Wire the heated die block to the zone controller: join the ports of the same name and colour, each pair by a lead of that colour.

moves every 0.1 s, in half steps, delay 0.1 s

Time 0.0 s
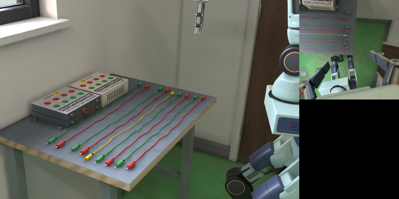C524 R551582628500600501518499598138e618500572

hold
B504502500
B514509500
B527517500
B538524500
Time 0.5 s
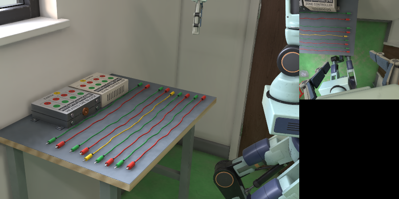C524 R547581626499600501518499598138e615500571

B544528500
B546529500
B545528500
B538524500
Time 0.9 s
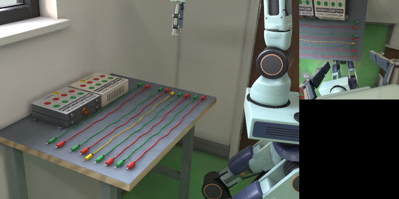C524 R526582618500600501518499598138e595500563

B527517500
B513508500
hold
hold
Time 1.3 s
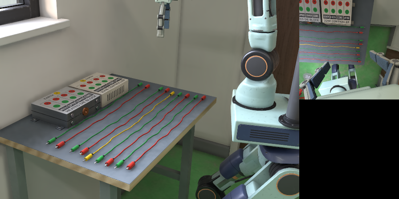C524 R514582613500600501518499598138e581500558

hold
hold
hold
hold
R503506503501498496500
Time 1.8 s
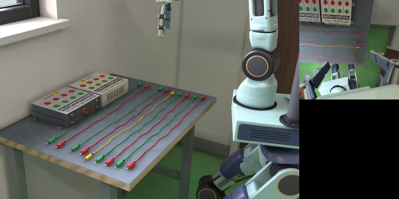C524 R515582614500600501518499598138e582500558

R508518507504494489500
R515534512508486479500
R522548519513478471500
R525556529518472464500
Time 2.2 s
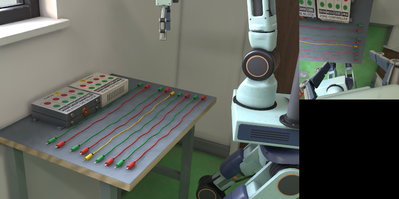C524 R517586615508600504513495599138e579501559

R527560536521464457500
R522558543523456451500
R514550548526452450500
R500544549527446448500
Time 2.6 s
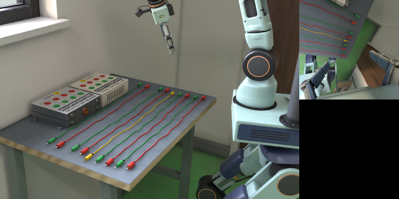C524 R522598623535590525482480596138e567504563

R481538548527440448500
R464534544526438450500
R450528534524440456500e435536501
R441528524520442459500e442534499
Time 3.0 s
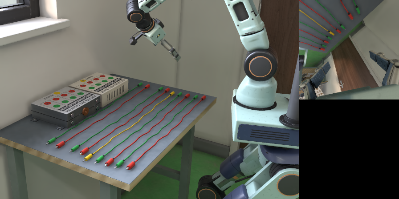C524 R518607634547566559436480574138e551511563

R439526515518446464500e449532493
R438526504513452471500
R449522498509462478500
R465516497506474485500
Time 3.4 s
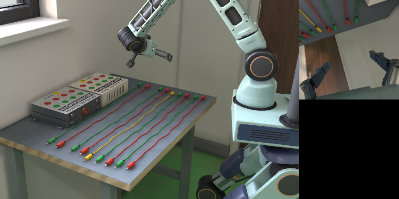C524 R505613637533544583408494540138e539518562

R480510497505486493500
hold
hold
hold
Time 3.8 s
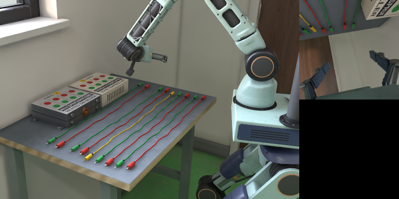C524 R500615636526539589404500528138e536521561

hold
R499508502500500500460
R497518501500500500460
R497532503500500500460
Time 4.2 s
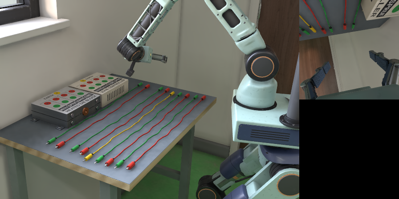C524 R500616636526539588404500528133e536521561

R497542503500500500460
R497550503498500499460
R495552502498500499460
R495550502500500500460
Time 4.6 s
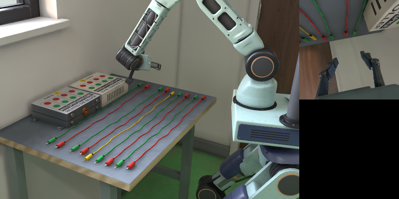C524 R499626637526539588404500528079e530526562

R495546502500500500470e474530511
R497536501
R499524502
R497514501
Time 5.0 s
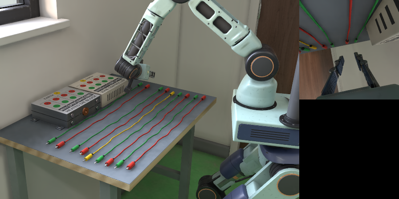C524 R498635637526539588404500529042e525533564

R497508501
hold
hold
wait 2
R500506504500500500481
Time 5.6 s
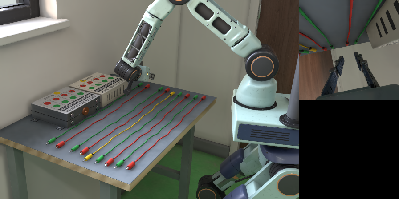C524 R498636638526539588404500528042e523534564

R503514510500498500500
R502526516
R504536519
R502538518
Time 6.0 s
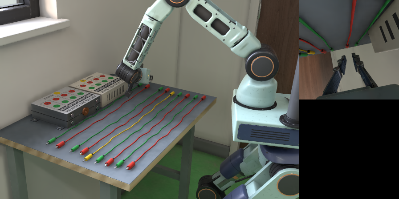C524 R498640640525539588404500528022e522536565

R501534513500498500500
R502524507
R501514503
R499506502
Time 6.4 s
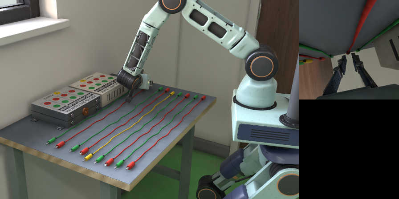C524 R498647643525539589404500527023e519541567

hold
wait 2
R500502500
R500508500
R500510500
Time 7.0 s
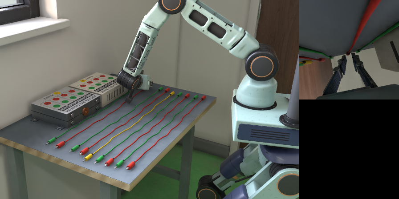C524 R498647643525539589404500527023e518542567

R500510500
R500512500
R500512500
R500514500
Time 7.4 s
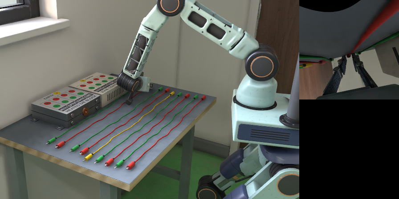C524 R498649643525539589404500527022e517544567

R500500500
hold
hold
R502500501500500500500
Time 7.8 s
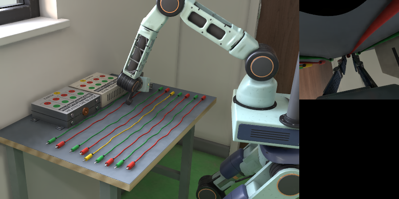C524 R498649643525539589404500527023e517544567

hold
hold
R500502500
R500502500500500500477
hold
